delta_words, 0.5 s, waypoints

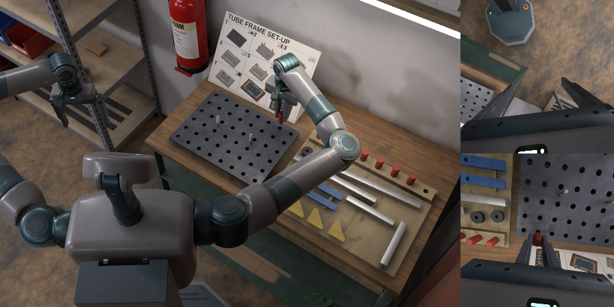R 160 1400 1124, 0 100 0, -81 1 58, 23. L -513 1273 1007, 0 100 0, -100 0 -2, 128. Base. Camera 1510, -2 82 56, 100 2 0

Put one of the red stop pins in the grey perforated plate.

R left 2 down 25 ccw 1 close 23 L right 1 up 1 near 1 tipaway 0 B500500500
